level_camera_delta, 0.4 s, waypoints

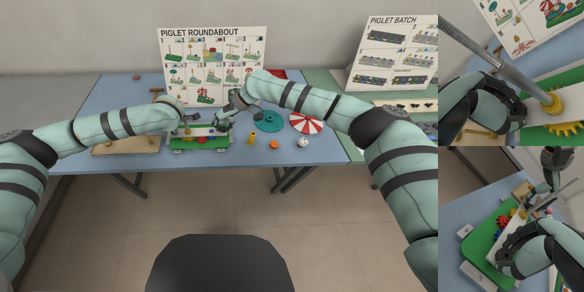R 17 462 380, 0 100 0, -100 0 -2, 20, tips 14 23 104, 20 56 105, 5 55 105. L -173 462 373, 0 100 1, 52 1 -85, 20, tips 12 -23 104, 20 -55 105, 5 -55 105. Base. Head 1 46. Camera 519, 0 84 54, 100 0 0

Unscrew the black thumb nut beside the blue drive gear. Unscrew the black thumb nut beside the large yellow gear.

R500499500500500500485t498512497i499495499m500494498 L501498500500500500485t504490498i499505499m500505499 B500500500
